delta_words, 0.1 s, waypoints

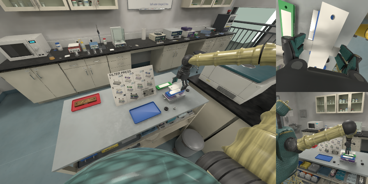R 365 534 634, 0 100 -1, 41 -1 -91, 99. Base. Head -14 44. Camera 687, 0 70 72, 100 0 0

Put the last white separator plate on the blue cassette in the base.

R left 4 down 6 away 9 tipaway 1 close 10 B501500500 E503500
